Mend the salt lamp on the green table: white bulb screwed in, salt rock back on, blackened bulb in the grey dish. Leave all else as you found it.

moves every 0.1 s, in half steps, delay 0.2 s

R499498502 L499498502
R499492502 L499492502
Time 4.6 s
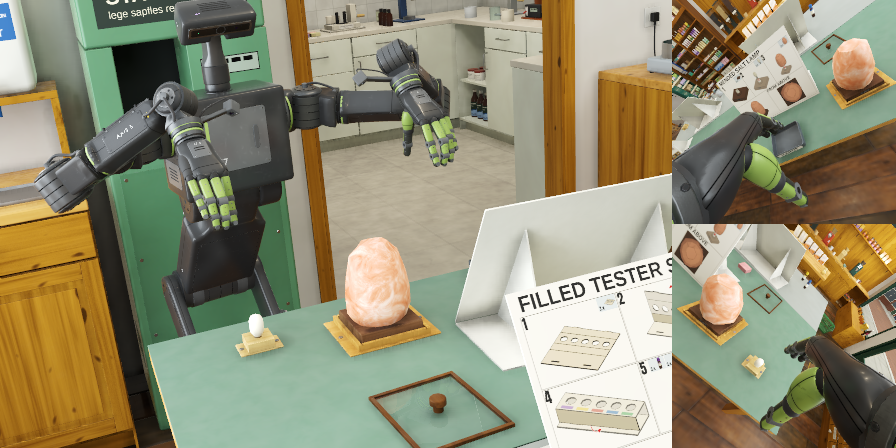C519 R435609605500600500547500412096t515488623i521606624m504606625r487607622l472604602e357597636 L537608667500600501452499588096t515512623i521394624m504394625r487393622l472396602e551598749

R499478502e502482501 L499478502e499482497
R499462502e500464500 L497460501e500462500
R499450502e500452500 L497450501e500452500
R496450503e500452500 L498450504e499452497
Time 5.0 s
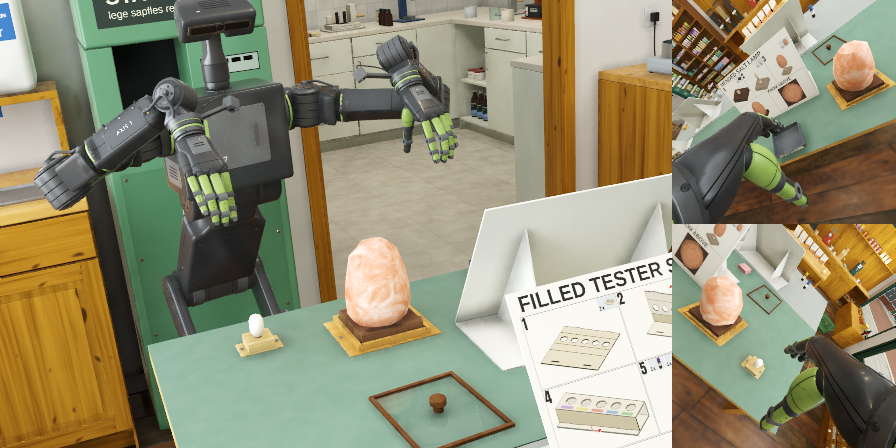C519 R436604605500600500547500412096t515488623i521606624m504606625r487607622l472604602e357592636 L537603667500600501452499588096t515512623i521394624m504394625r487393622l472396602e551593749

R496452503e500454500 L498452504e500454500
R499462502e500462500 L499462502e500460500
R499480502e497478501 L499480502e500478500
Re500494500
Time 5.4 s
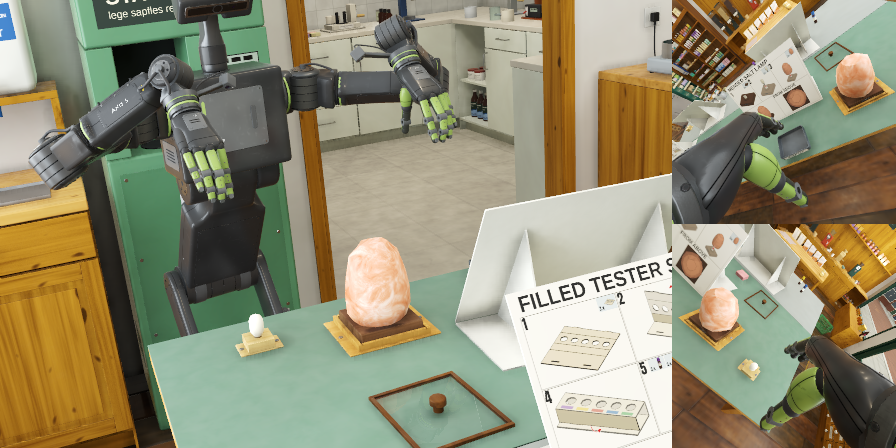C519 R436595605500600500547500412096t515488623i521606624m504606625r487607622l472604602e357582636 L537594667500600501452499588096t515512623i521394624m504394625r487393622l472396602e551583749

hold
hold
hold
hold
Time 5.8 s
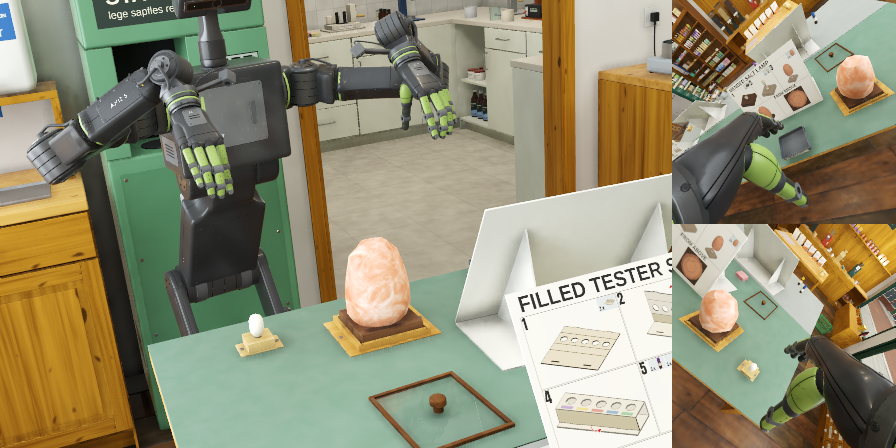C519 R435594605500600500547500412096t515488623i521606624m504606625r487607622l472604602e357582636 L537593667500600501452499588096t515512623i521394624m504394625r487393622l472396602e551583750

B503501499
B510504496
L500498500 B520509491
B530513487
B538516485
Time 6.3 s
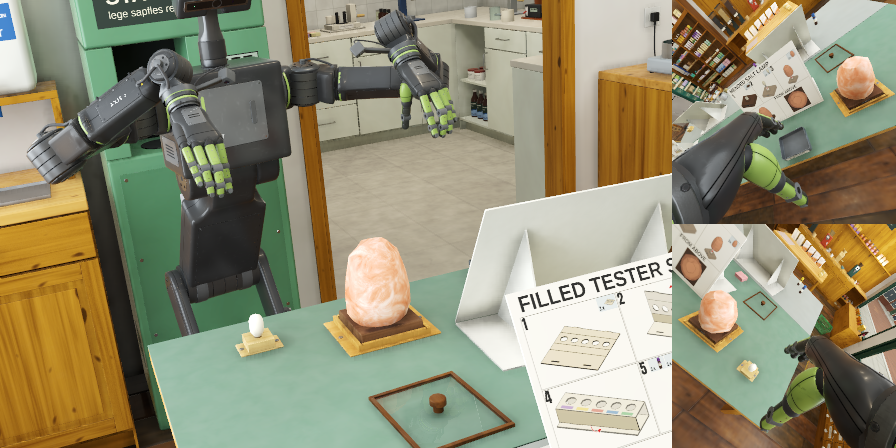C519 R436594604500600500546500411096t515488623i521606624m504606625r487607622l472604602e359582634 L538593665500600500453500588096t515512623i521394624m504394625r487393622l472396602e554583745

B544518483
B548519480
B551521478
B552521478
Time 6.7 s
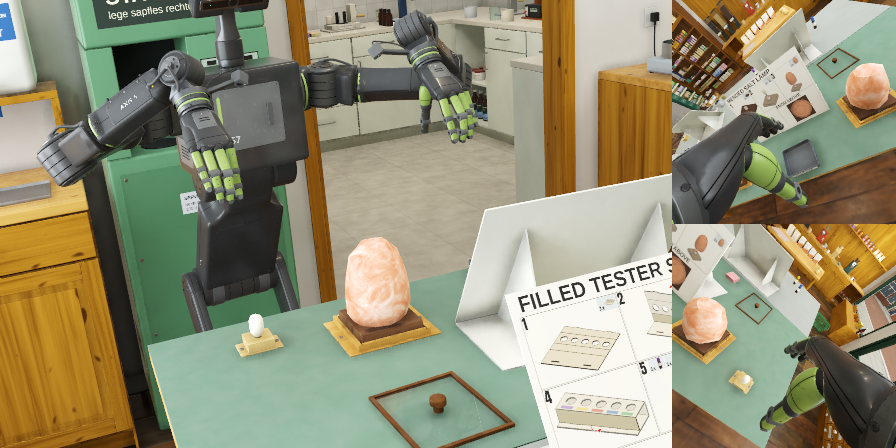C519 R444594591500600500542500409096t515488623i521606624m504606625r487607622l472604602e368582625 L549593647500600501457499590096t515512623i521394624m504394625r487393622l472396602e569583725

B551521479
B549520480
B544518482
B538515484
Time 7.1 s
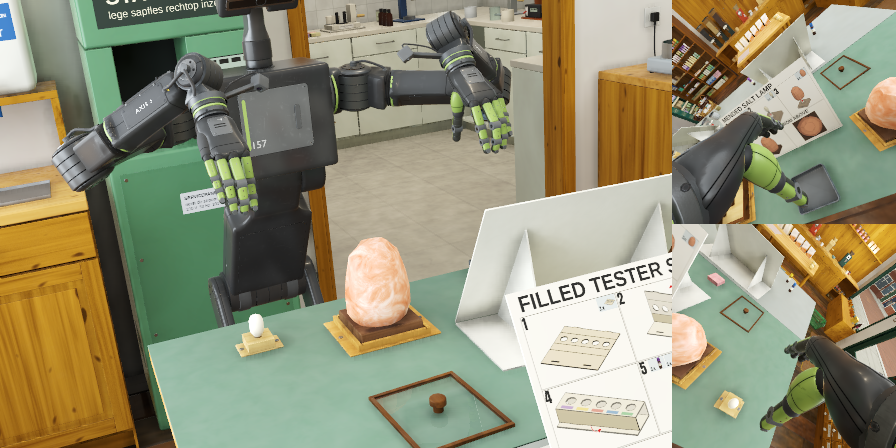C519 R452594574500600500536500407096t515488623i521606624m504606625r487607622l472604602e379582613 L560593623500600501463499593096t515512623i521394624m504394625r487393622l472396602e586583700

B530513487
B521509491
B512505495
hold
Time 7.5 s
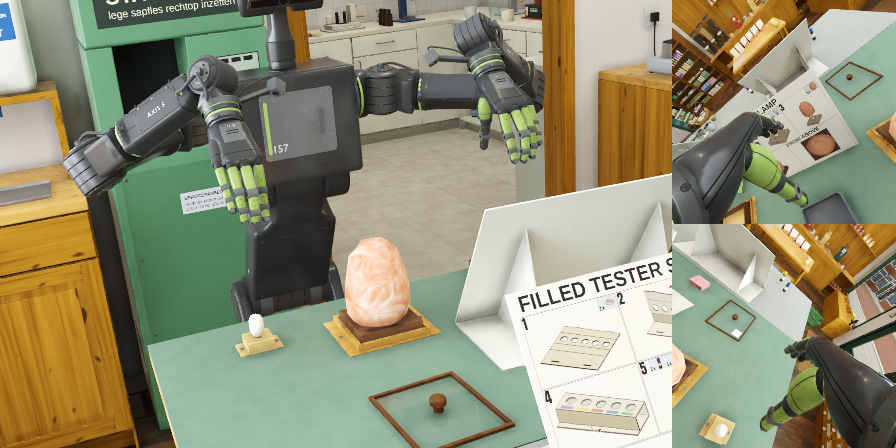C519 R457594562500600500531501405096t515488623i521606624m504606625r487607622l472604602e384582605 L568594606500600501467499594096t515512623i521394624m504394625r487393622l472396602e595583685

hold
hold
hold
hold
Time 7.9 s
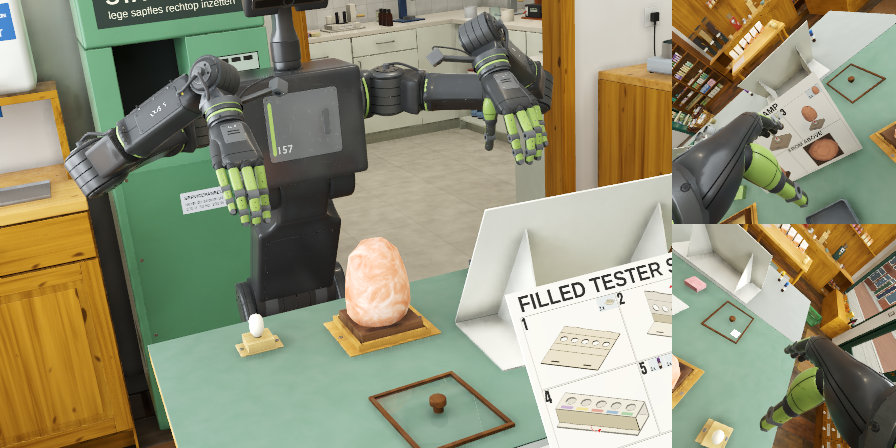C519 R457594561500600500531500405096t515488623i521606624m504606625r487607622l472604602e385582605 L568593605500600501468500595096t515512623i521394624m504394625r487393622l472396602e596583683

hold
hold
hold
hold
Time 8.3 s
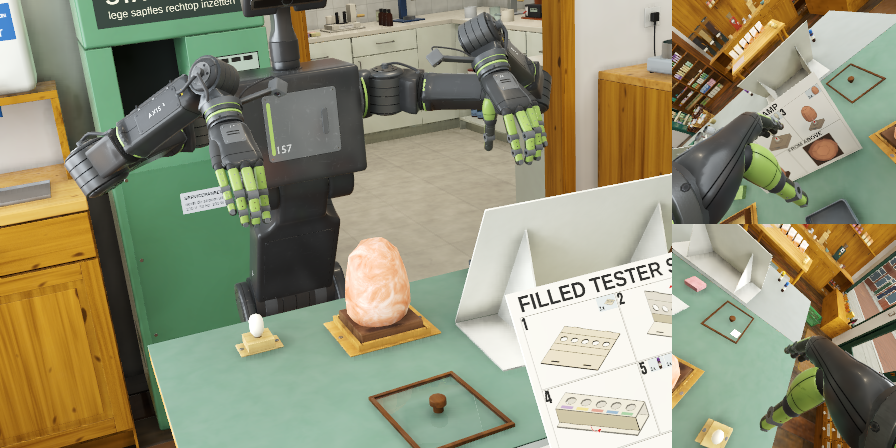C519 R458594561500600500531500405096t515488623i521606624m504606625r487607622l472604602e385582604 L568593604500600501468499595096t515512623i521394624m504394625r487393622l472396602e596583683

hold
Lt502499500i500498499
Lt521490502i503489495m500493499r500498500
Lt548456496i507477487m500479495r498488496l497497498
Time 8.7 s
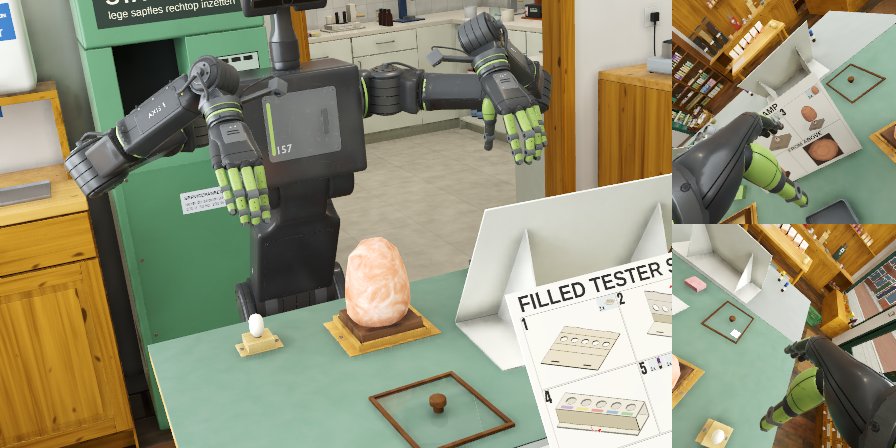C519 R457594561500600500531500405096t515488623i521606624m504606625r487607622l472604602e385582605 L568593605500600501468499595096t515512623i521394624m504394625r487393622l472396602e596583683

Lt554424477i511464474m501461484r494476489l491493495
Lt531416463i510468473m502464480r491468478l486486488
Lt506441468m502474479r492476481l484483482
Lm501487486r495485485l487487485
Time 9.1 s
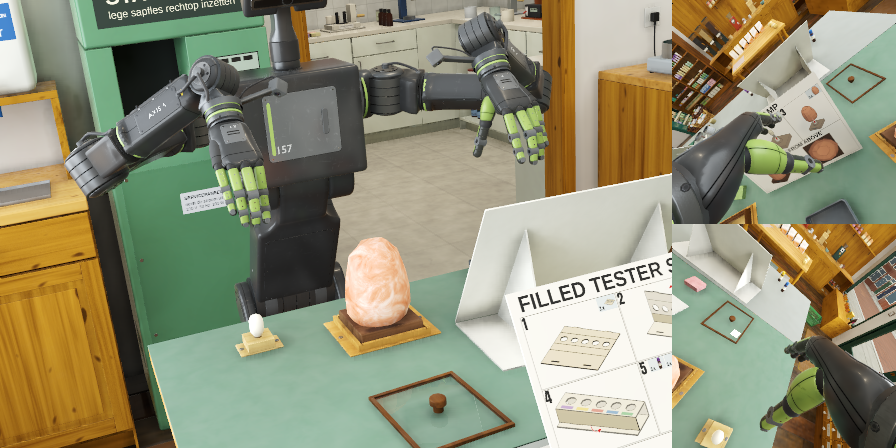C519 R458594561500600500531500405096t515488623i521606624m504606625r487607622l472604602e385582605 L568593604500600501468499595078t572457612i530367608m504362616r484374614l466393600e596583683

Lt495490494i501498497r498492491
Lt497496498m500497497l496497495
Rt502501500i500502499 Ll499498497
Rt522510502i503511495m500507499r500502499
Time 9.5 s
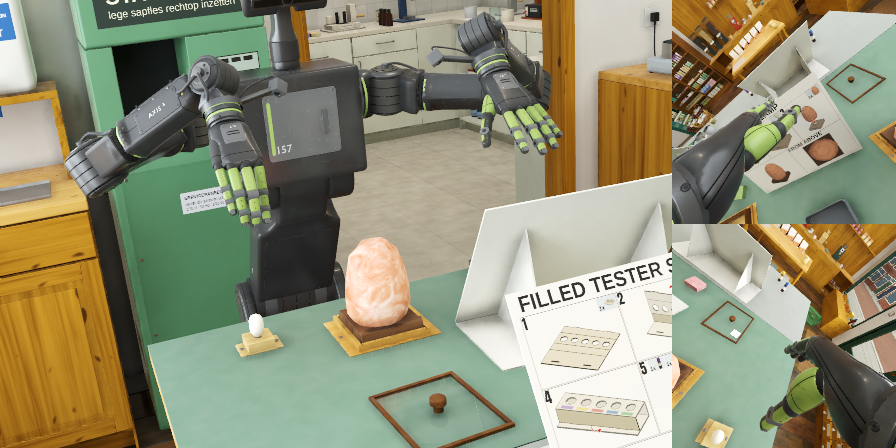C519 R458594561500600500531500405096t515488623i521606624m504606625r487607622l472604602e385582605 L568593604500600501468499595050t570414587i534355594m506344598r477353595l452378585e596583683

Rt548544496i507526485m501519495r498513495l497503498
Rt553576477i511534476m501537485r494527486l490510493
Rt531584463i510529475m501536481r492528483l484515486
Rt507559468m501529478r492523482l484515485
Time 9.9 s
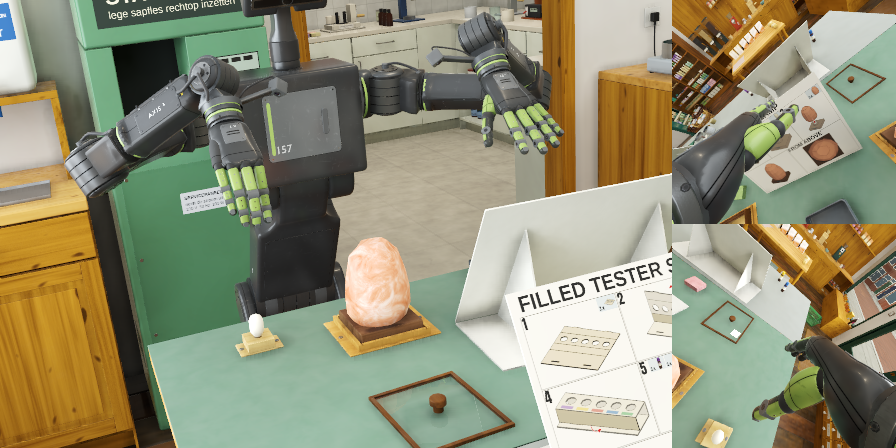C519 R458594561500600500531500405093t552513624i526622616m504620623r486615619l470605602e385582605 L568593604500600501468499595049t569413587i534355595m506343597r477352593l451377584e596583683

Rt498525484i503509490r495514486l489509489
Rt495510494i501506492m501507492r498509490
Rt496504498r499505494l497504493
R501500504503502499500t497504498i499493508m500489512r502486514l500494505 L496498501501498503500i499507508m500510511r501509510l501506506
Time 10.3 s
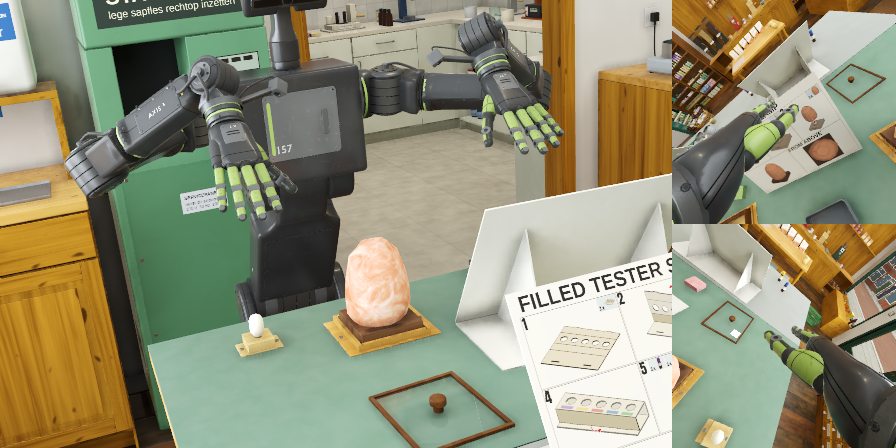C519 R458594561500600500531500405051t572583589i534643597m505656599r477644598l453620587e385582605 L568593604500600501468499595049t569413587i534355595m506343597r477352593l451377584e596583683

R508500509508510494500i498488513m500488513r502486515l501493507 L485500500501490509500i499510510m500513514r502512513l502508508
R515502513512518489500i498488512m500488512r502486513 L476502497503482518500m500512512r502511512
R522502517517524485500i499490508l501495503 L466504495505474525500i499506504r501505505l501505504
R526504523523530480500i500495504m500494505l501497502 L458504493506468529500i499504502m500506505r500505504l501504502
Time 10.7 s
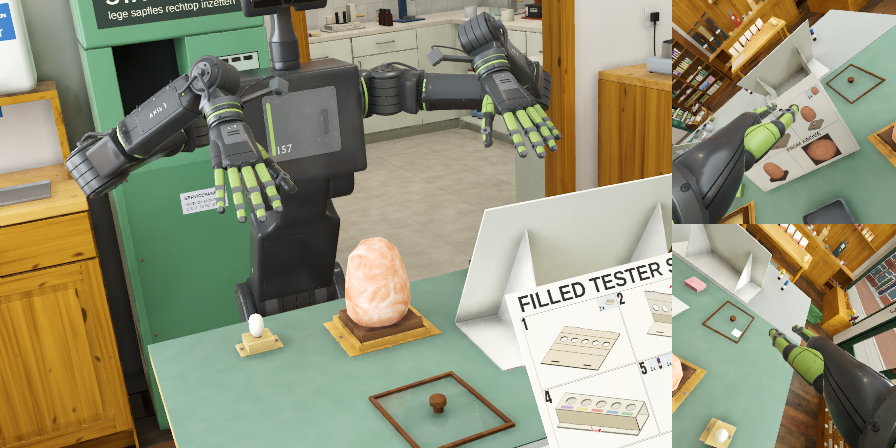C519 R459594562503600504526503404039t569588587i533636604m506647609r479634608l453613594e387582604 L566593604495600502463497593038t569413587i533365606m506353609r478362604l453386593e595583681

R530504526526536477500i500499501m500499501r500499501l498506493 L452506493506464533500i500502501m500505504l499498498
R533506529529538476500t499501499i500497502m500497502r500497502l499506494 L447506494507462538500i501496496m500504503r500504503l499497497e490496478
R532506531531540474500t498502499i499496503m500495503r500495503l499504496e514498496 L445506493506460540500i501495495e493492483
R532506533531540474500t497502499i499494504m500493505r501494504l500500499e507496498 L445506493506458540500l499497497
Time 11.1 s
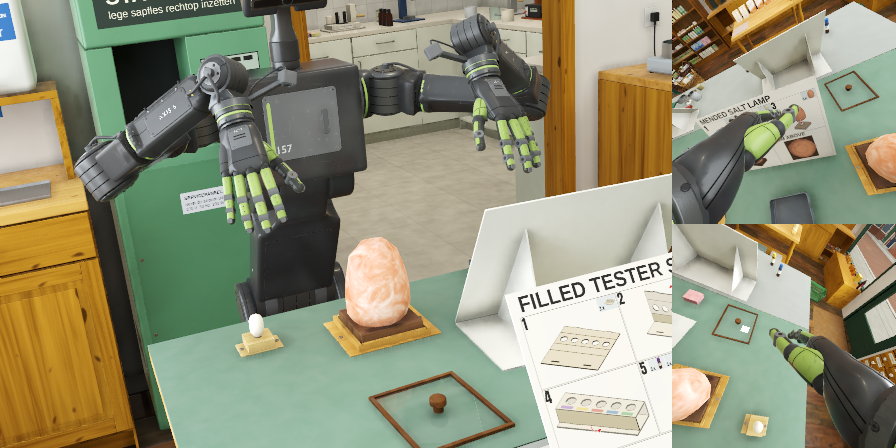C519 R466596567521596518504517402033t568588587i532630609m506641614r479630611l454611596e392585602 L556595602472596502444482581031t569413587i532373613m506360615r479367609l454390597e592584675

R532504533531540474500t496502499i499495503m500493505r501494504e511508497 L445508493507458538500i500496496
R534508532531540474500t502498501i501503498m500502499r500505497l500499500e516520497 L445510493507458538500i500496496l499497497
R534508532531540476500e513522498 L443508495506458540500i501496496l499497497
R533508534529540476500m500504497r499506496l500500499 L445508495506460540500i501496496l498493493
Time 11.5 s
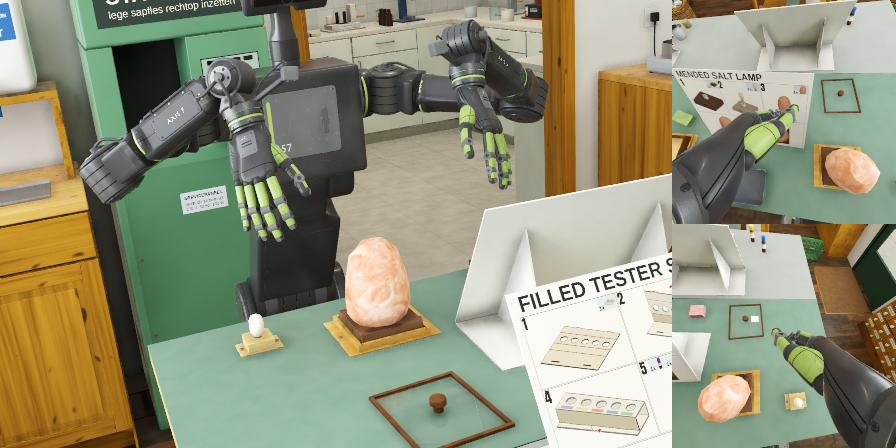C519 R474597574546584529481541411023t565591585i531624613m506634619r480623615l454610597e393586602 L543597600446584494430459559031t569413587i532371611m506361616r479369611l454390597e590586671

R535512536531542474500l500502498 L442510496506460540500i501492492m500502501r500501500l499494494
R537516537531542474500l500500499 L440516496508458540500t498498499i501495495m500505503r501503502l499496496
R537520537531540474500l499503497 L440520496508458540500t496497499i500499498m500509506r501507505l501500500
R537534537529538474500l500500499 L441534494507460538500t495497498i500502501m500512507r501510506l501501500
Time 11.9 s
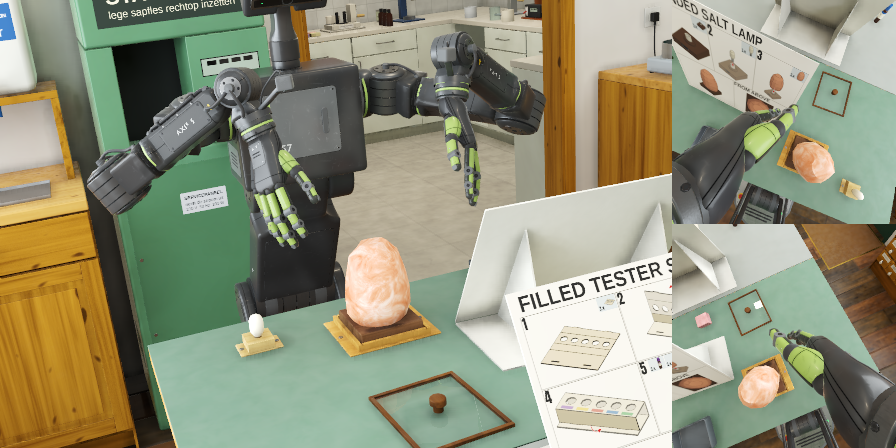C519 R483599580570566527467564431031t569588587i532629610m506638616r479630611l455607599e395592602 L530599598428566479431436535032t569412587i532368609m506363616r479370611l453387594e587592668

R537560535526536477500l499504496 L439560493506464533500t496497499i500500499m500511506r501509505
R537584530520528483500l500500499e504576522 L445586493504472527500t496497499m500509504r501507503e479578508
R527602519511514491500l499504496 L464604495502486515500t496498499i500496496m500508503r501507503l499497497
R519606512l499504496 L478608495t497498499i501495495m500507502r501506502l498496496
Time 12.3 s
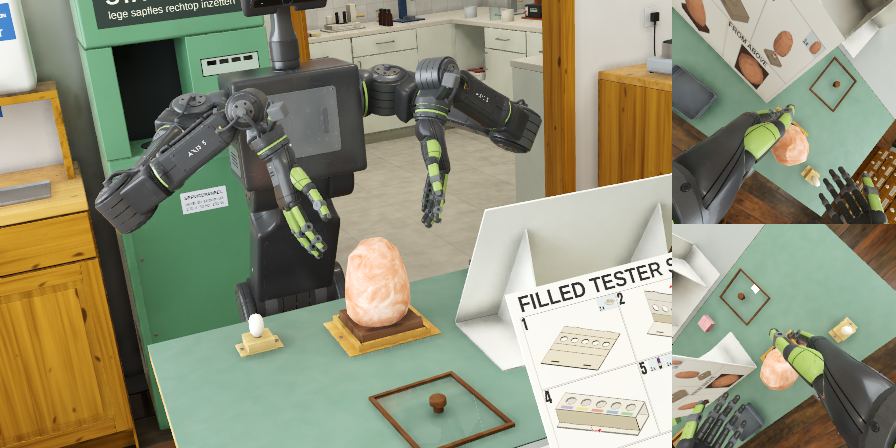C519 R492609587586547517464582455031t569587587i532629610m506638616r479630611l455606600e396605605 L517608596422548460444418513020t563409585i532372612m506376624r480381617l455390597e583604668

R512594508 L486594498t507505502i500497497m500482490r498486492l499498498
R514570509l499504496 L484572497t508505502m500484492
R524536512l500500499 L471538493t507505502m499484491
R533512515l499503497 L464514489
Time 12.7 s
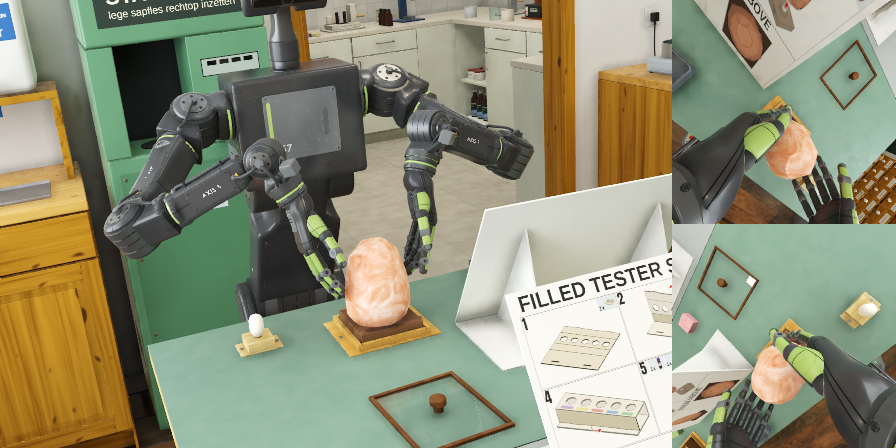C519 R497631589588545516465584459031t569588587i532629610m506638616r479630611l455607599e396616610 L513630595421545458447416510023t564409585i532371611m506371621r480377615l454390597e580616672

R535502515l500500499 L464500489
R537498516i498492505m499499501l501498500 L463498490i502491491r500501501l500502500
R540496519i499501499m499499501r501500500l502493502 L459496489i501491491m500502502r501501501l501506503
R543496522m499499502r502500500l502492502 L456498488498502506500i501492492m500502502r501501501l502506503
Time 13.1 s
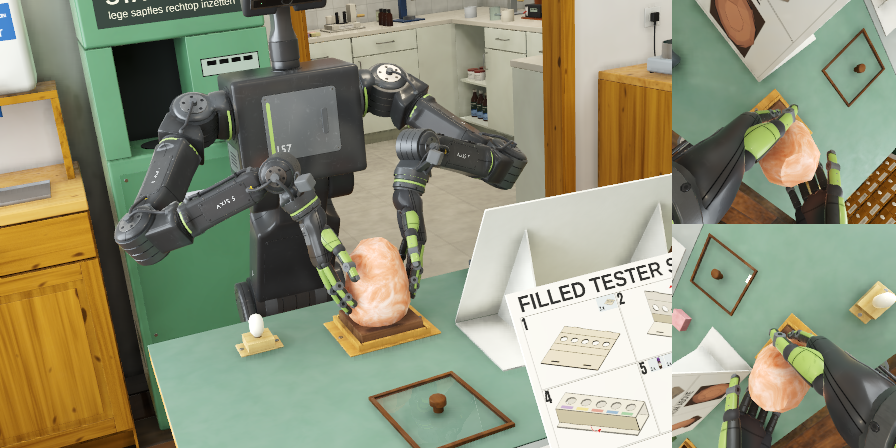C519 R502634591587547514463583458035t569588587i533630609m507645610r477634607l456605601e402618609 L507634592423547457445417509035t569412587i532369610m506355611r478366608l454390597e576617668

R543496522i498498502m499495505r502496504l497510492 L456498488i500493492m500502502r501500501l502507502
R541496521t498502499i497492507m499490510r503491508l499508494 L457498491i500495494m499503503r501502502l498491492
Rt496503499i496487510m499485514r503486512l500504498 Lt499499500i499499499m499507507r501506506l499494494
Ri496486511m499482516r504484514l501498501 Lt497498499i499503504m499511512r502510510l500497498
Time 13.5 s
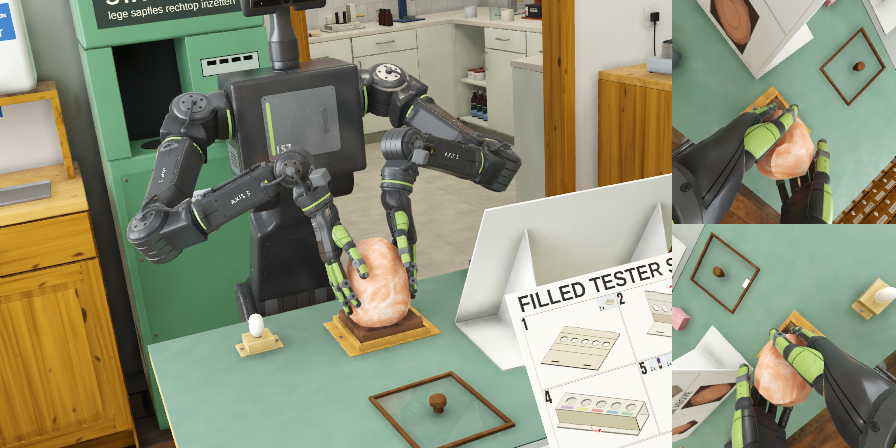C519 R506634592585551513458580457043t569588587i535637603m507654601r476643599l454607598e407617608 L503634591425551457441419507045t569412587i535358599m507346601r477356598l455395600e572616663

Rt496503499 Lt496497499i498506507m499515515r502513513l501502502
Rt497502499 Lt496497499r503513513l501503503
Rt497502499i495488509 Lt495497499r503513512
R535490523 L462492494i499504504
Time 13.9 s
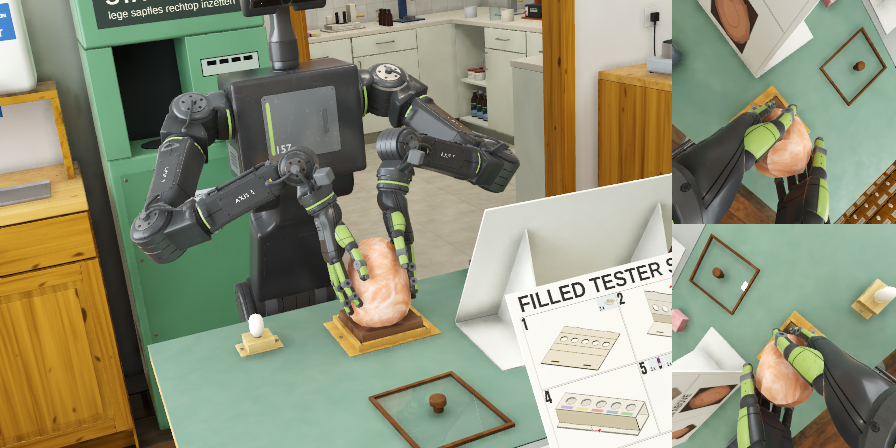C519 R506635591584552512457580457037t564591586i536635605m507652603r475642600l455608597e408617608 L503634591426552457440420506043t566410586i534358599m507346600r476356598l454391597e572616662

R543482528t498501499 L453484489t497498499e487506489
R545470529t498501499e521502498 L449472488t498499499r503512511
R543454530 L451454491r504512512
R538434531t499501499 L454434494r505513513
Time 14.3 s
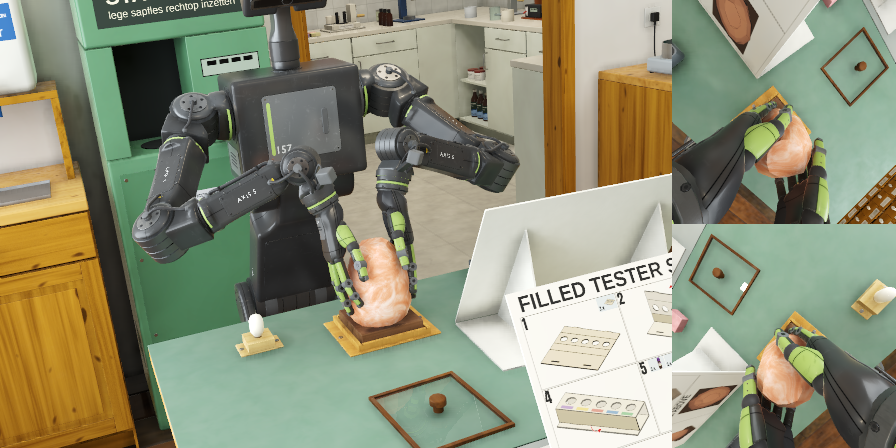C519 R507634591584553512456579458037t561593584i536636604m507654601r475643598l454609596e409616607 L502634590427554458439421505040t561407585i534359599m506345600r474356597l454391597e571615661

R538420533 L456420494r506513513
R538408531 L456410494
R537398529 L455400490
R531400516507496479500 L448404479
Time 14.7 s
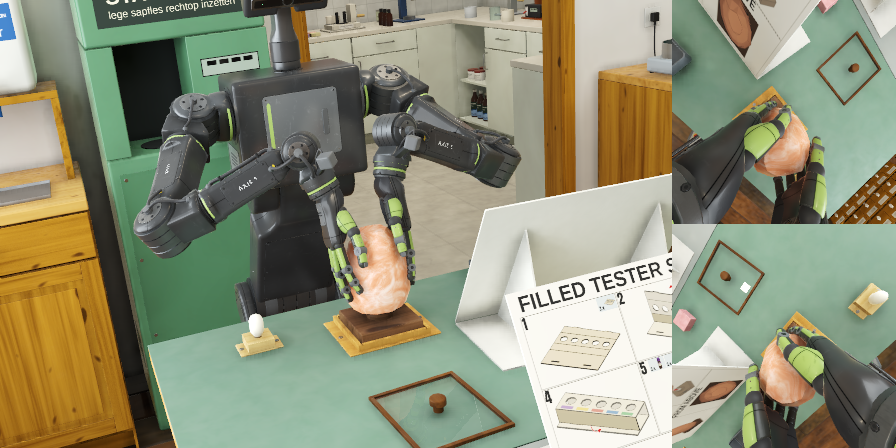C519 R508624591584553512456579457036t560594583i536636603m507654601r475644597l453611595e412610604 L502624590427553458439421505041t560407584i536359599m504343598r473355596l453391597e571609657

R516414495507498479500 L434414458490510520500
R503438476504500480500 L419438439490512520500
R492462460504502480500 L406462426488514519500
R488480452507504479500i495487511e474502502 L401480421488514519500
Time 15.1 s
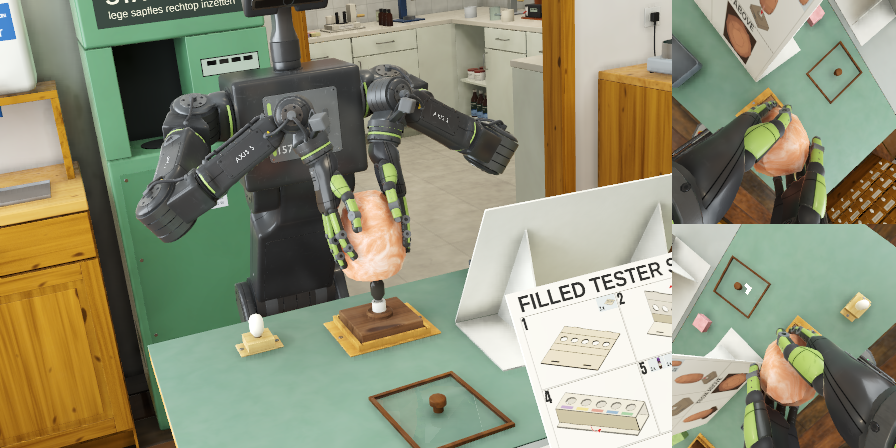C519 R505608587584553511456579458036t560594583i536636603m507654600r475645597l453611594e412602601 L499608586426553459440420505041t560407584i536359599m504343597r473354596l453390596e565600648

R488484450505504478500 L399486420488516519500
R492484451502504480500 L401486423488516519500e423484459
R494484452504504480500 L402484425490514520500
R496490453504504480500 L401488427490514520500
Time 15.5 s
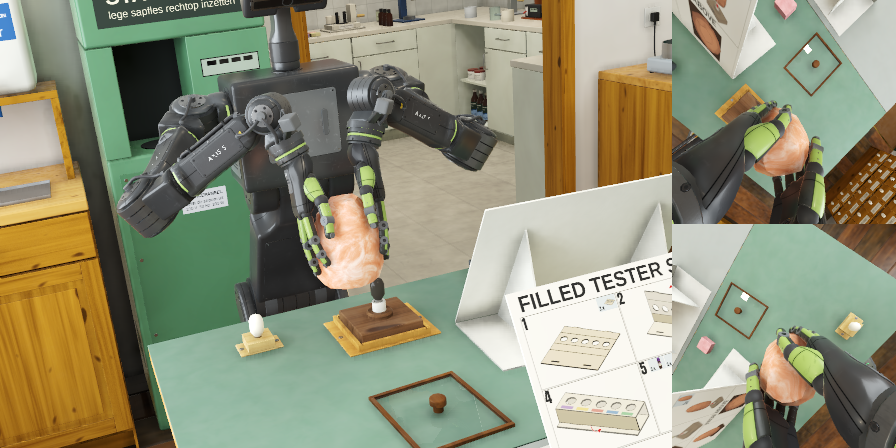C519 R494607571585553505453579461037t560594583i536637603m507655600r475645596l453611595e403600602 L487607570423553464440420509041t560407584i536359599m504343597r472354596l453390596e552595640

R498500453502504480500 L400498431490514520500e417472472
R504514461502502480500 L404514438490514520500e428464477
R512532470502502480500 L411532449490512520500e435474486
R523552486 L422550467e445494489
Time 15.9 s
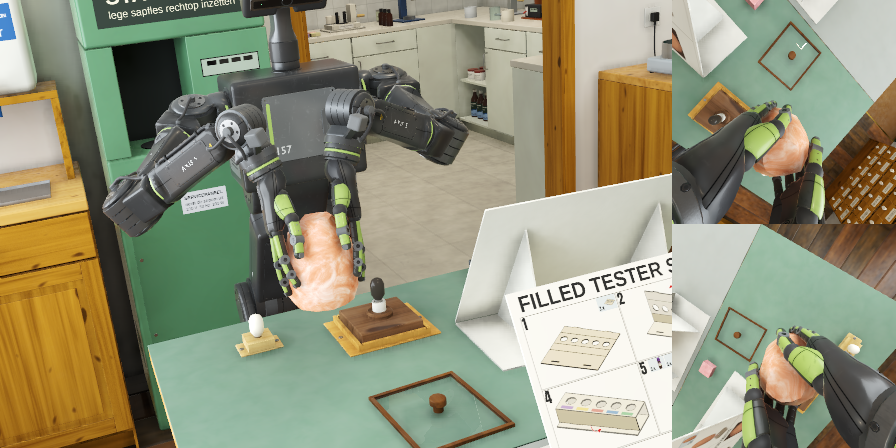C519 R483610555585552500451580464037t560594583i536637603m507655600r475645596l453611595e398601603 L476610555421553470441420513041t560407584i536359599m504343597r472354596l453390596e538587634

R537562503 L434560483490508520500e462508494
R545562516 L442560496e473520498
R549554524 L447552502e477520499
R548544526l502497503 L446542504e473520498
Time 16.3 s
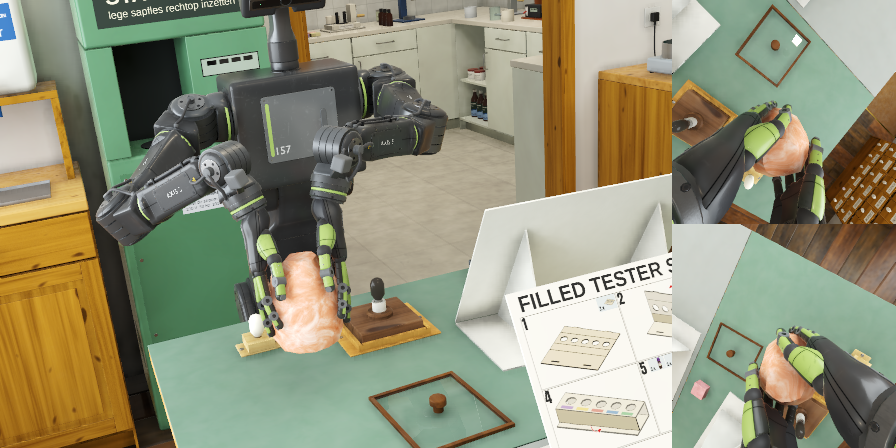C519 R478626548585552498450580465037t560594583i537637603m507655600r475645596l453610595e395607606 L472626548420553472442420515041t560407584i536359599m504343598r472354596l453390596e533586633

R549530524 L446528504
R549518524 L446516506
R549506524 L446504506
R549494524 L446494504
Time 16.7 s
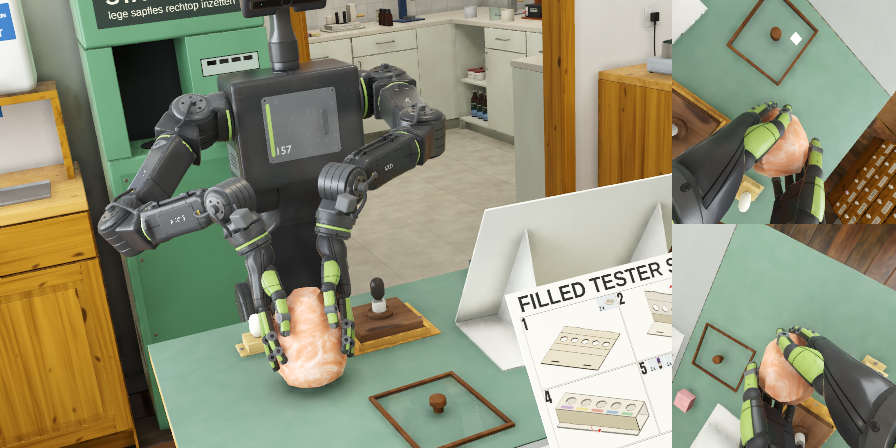C519 R478638548585552498450580465037t560594583i537637603m507655600r475645597l453610596e394613609 L472639548420552471442420516040t560407584i536359599m504343598r472354596l452390596e533589634

hold
R551482525
R552482523504496480500m498482517
hold
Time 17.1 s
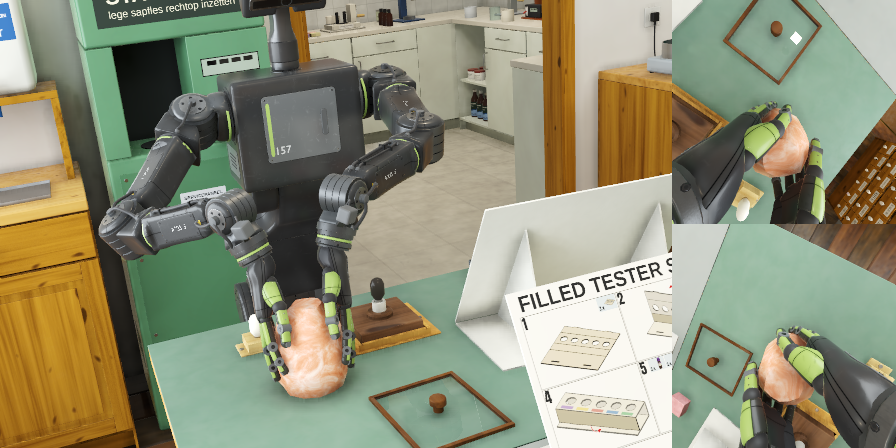C519 R477641549585552498450579465037t560594583i537636603m508655600r475645597l454610596e394613609 L472641548420553471442420516040t560407584i536360600m504344598r472355596l453390596e532590634

R551482524
hold
hold
R551486524 L448484507
R551492524t499500500r504483515 L448490507t499499499m501515516r506513514
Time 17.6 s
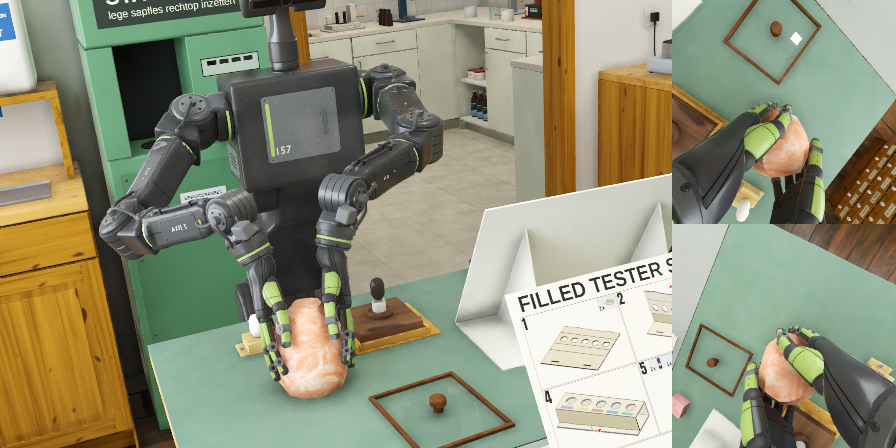C519 R478641548585552497450579465037t560594583i537636603m508655600r475645597l454610596e394613609 L472641547420553471442420516040t560407584i536360600m504344598r472355596l453390596e532590634

R547494525i494488510m498484516r504484515l501498501 L450492507i497502503m501514515r506512513l502502501
R541494523i493487511m498482517r504484515l502498502 L455494509i497503504m501515516r506513514l502502501
R531494520i493487511r504484515 L465494510
R517494518r504484515 L478492510m500515515l502501501
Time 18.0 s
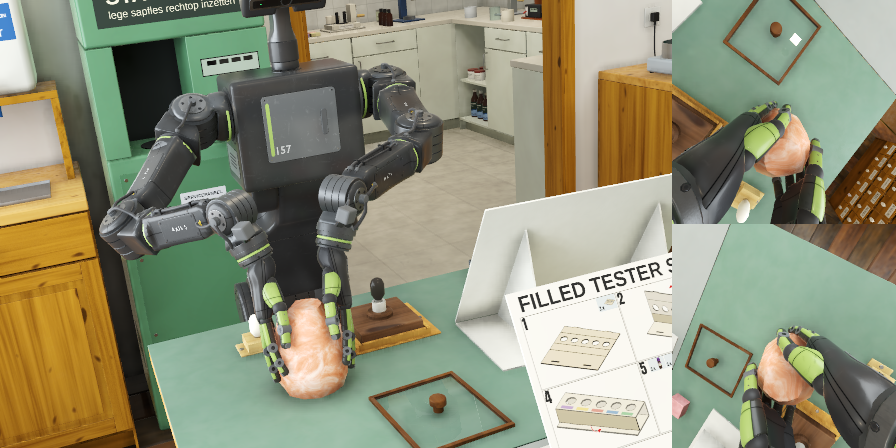C519 R477641548585552497450579465036t559594583i538636603m508654601r475644598l454609597e394613609 L472642548420553471442421517039t559406583i537359599m505344599r473355597l453391597e532590634

R506494514l501499501 L494492513r505512511l501501501
R492494512 L512492514m500513513
R475490507i494494505m498488510r504490509l500500499 L531482516i498504503l502507504
R456482501i495497503m498492507r503494505l499501499 L548466515i499504503m498509508r503505504
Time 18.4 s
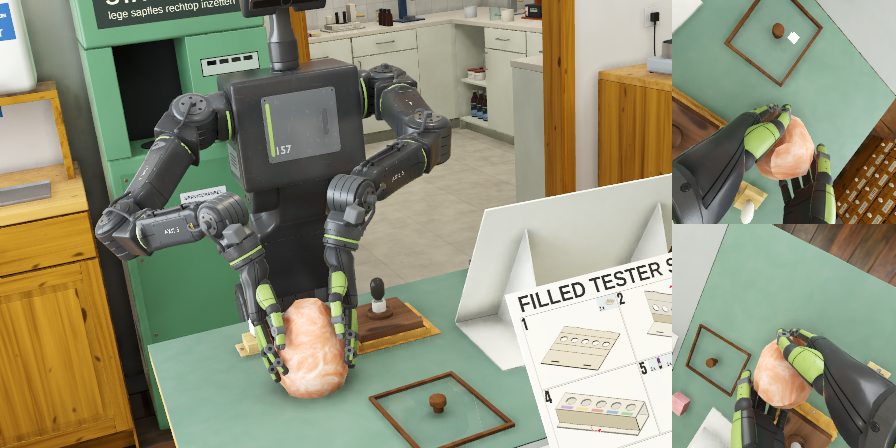C519 R474641548587549499453581465029t559594583i537628610m508647609r476636606l455608598e390614611 L475641549418550472445419518034t559406583i534362603m507351607r476363605l455393598e538591635

R456450499t510494503i497506496m498497502r502500500l498504496 L546428513498500508500i499505504m499507506l502506503e548472513
R469416499m499501499e482462490 L533392508i499507505m500507505l502506503e530446503
R484394499t507496502i500505496l499503498 L517372505499502502500t509506503i499502501m500499499l497489493e509436497
R490390499t502498501r500501499e504474489 L513374506499504497500e501436498
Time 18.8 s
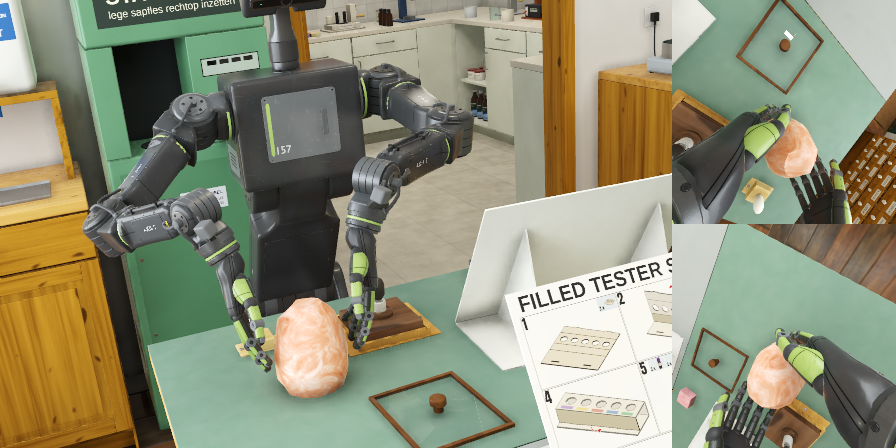C519 R466632548589545500458584465031t567590586i532631609m506640614r479632610l454611595e384610612 L483627551416545471448417519026t559406583i533369608m505362616r479371613l458401602e548585637

R489392503494490500500m500501500e506456481 L517394518491524481500t508505503e499436502
R487400508487478502500 L521422534484548459500
R478424516475462505500 L522454543479560447500
R473460525467448506500 L519484546478562443500
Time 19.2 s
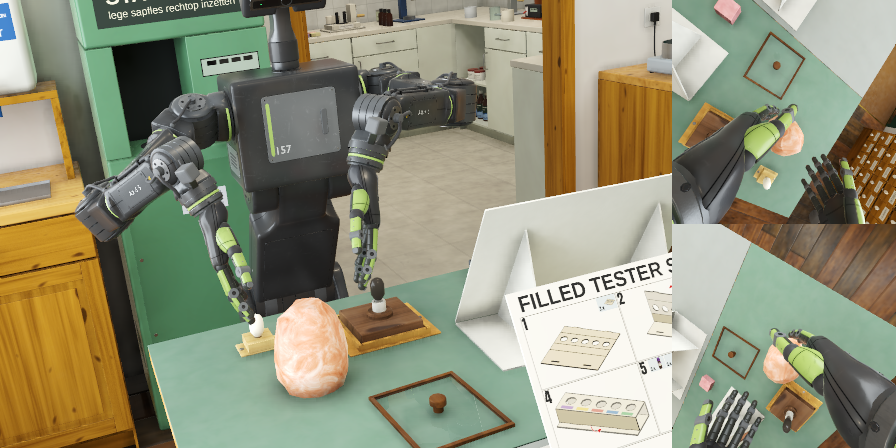C519 R463609549589546504460582459034t569588587i532632608m505642614r479633609l453612595e384600608 L487605555419557483441427535033t569412587i532369608m505359614r479371613l454388595e550571638

R468484528462440507500 L517500545478564443500
R470498528463438505500 L515506547480566445500
R474504530461436504500 L515510547478568449500e524480516
R473508531460436506500 L517512547477570455500e532486518
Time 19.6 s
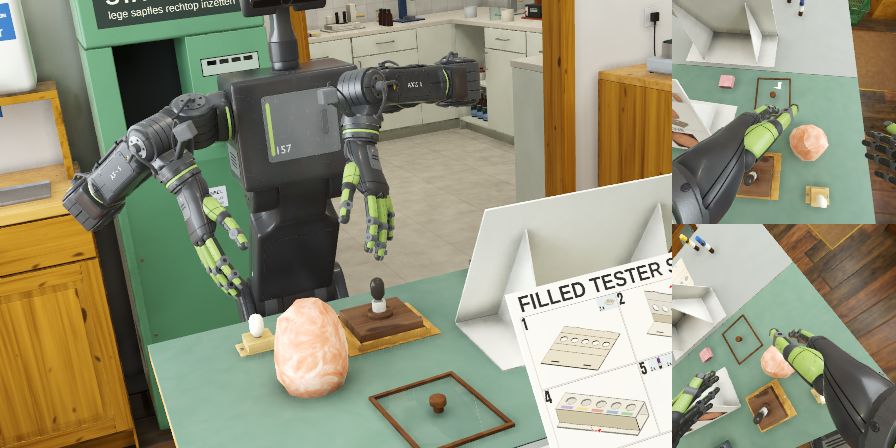C519 R456605555580554527481565427034t569588587i532632608m505641614r479633609l453612595e377599611 L492605565447584504444461573033t569412587i532369607m505359614r479371613l454388595e553565640

R475508532460438508500 L515514545477574461500e539494523
R475510532460438506500 L515516545478578464500e541502523
R475510532460436506500 L514518542478580470500e543510524
R475510534462436507500 L513520540481582475500
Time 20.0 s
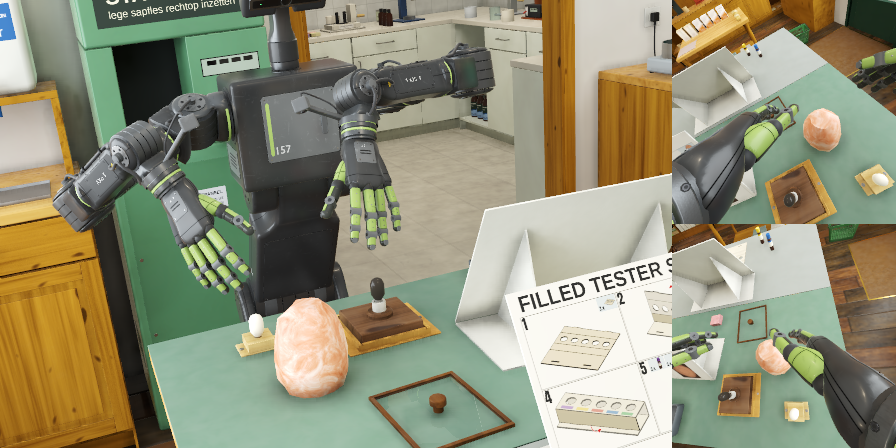C519 R450608562560568542518540410034t569588587i532632608m505641614r479633609l453612595e372600616 L496609574479598508485489598033t569412587i532369607m505359614r479371613l454388595e561563645

R475508534462438507500 L513520538485584481500
R475510534460438506500 L514520536488586486500
R474510536460438506500 L515522532492588491500
R473510538460436506500 L514524530495588496500
